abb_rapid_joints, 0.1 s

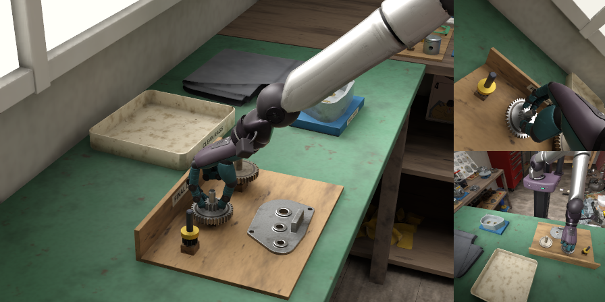R joints -70 61 -38 88 41 11 7, 525 391 54, 0 0 -100, 98 21 0, 21, tips 15 29 124, 25 65 126, 6 64 125, -10 40 61, -21 40 54. Torso joints 689. Camera -77 1358 770, 45 -76 -47, -86 -51 1
MoveAbsJ [-70.3,60.6,-38.1,88.2,40.7,10.8,7.2], vmax, fine, tool0;
g_MoveTo 20.7;
Set_thumb [15.4,28.6,123.9];
Set_index [24.5,64.5,125.6];
Set_middle [5.6,64.1,125.0];
Set_ring [-9.5,40.4,60.5];
Set_little [-20.7,40.1,54.5];
Set_torso [689.4];

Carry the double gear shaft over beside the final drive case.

MoveAbsJ [-70.3,60.6,-38.1,88.2,40.6,10.9,7.2], vmax, fine, tool0;
g_MoveTo 5.9;
Set_thumb [17.3,51.5,116.0];
Set_index [22.3,50.8,121.6];
Set_middle [5.6,54.5,121.6];
Set_ring [-9.5,40.4,57.5];
Set_little [-20.8,40.4,52.2];
